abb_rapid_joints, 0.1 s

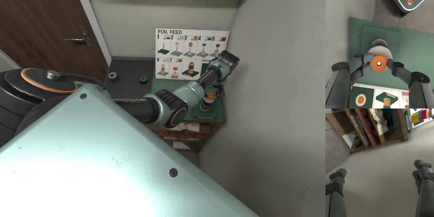R joints -56 5 91 -43 29 45, 165 -186 27, 77 36 -52, 57 -3 82, 126, tips 0 -75 146, 12 74 147, -12 74 147. L joints 39 -12 53 -9 -92 -39, 604 127 148, 0 0 -100, -69 73 0, 23, tips 0 21 145, 12 -18 146, -12 -21 146. Torso joints 929. Base. Head 39 61. Camera 102 39 822, 37 30 -88, 63 -78 0
T_ROB_R: MoveAbsJ [-55.7,5.3,91.4,-42.5,28.9,45.5], vmax, fine, tool0;
T_ROB_R: g_MoveTo 126.1;
T_ROB_R: Set_thumb [0.0,-74.9,145.6];
T_ROB_R: Set_index [11.5,73.6,146.7];
T_ROB_R: Set_middle [-11.5,73.6,146.7];
T_ROB_L: MoveAbsJ [38.7,-11.8,52.6,-9.1,-91.7,-39.5], vmax, fine, tool0;
T_ROB_L: g_MoveTo 23.1;
T_ROB_L: Set_thumb [0.0,20.6,145.2];
T_ROB_L: Set_index [11.5,-18.4,146.4];
T_ROB_L: Set_middle [-11.5,-20.9,146.4];
Set_torso [928.6];
Set_base [0.0,0.0,0.0];
Set_head [39.0,61.3];

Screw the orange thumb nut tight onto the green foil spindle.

T_ROB_R: MoveAbsJ [-55.7,5.3,91.4,-42.6,28.9,45.5], vmax, fine, tool0;
T_ROB_L: MoveAbsJ [39.3,-11.6,51.7,-8.8,-91.5,-68.0], vmax, fine, tool0;
T_ROB_L: g_MoveTo 8.3;
T_ROB_L: Set_thumb [0.0,4.0,139.2];
T_ROB_L: Set_index [11.5,-6.4,142.4];
T_ROB_L: Set_middle [-11.5,-7.8,142.3];
Set_base [0.0,-0.1,0.0];
